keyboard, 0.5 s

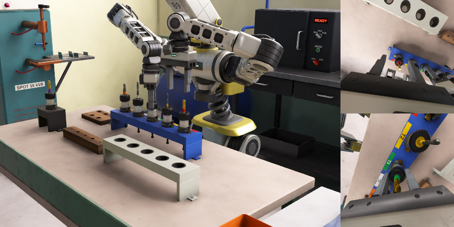R -69 409 1539, 0 100 0, -8 0 -100, 41. L 28 300 1343, 0 100 0, -78 0 63, 58. Base. Camera 561, 0 28 96, 100 0 0

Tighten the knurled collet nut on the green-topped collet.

R> r1 s1 e9 z13
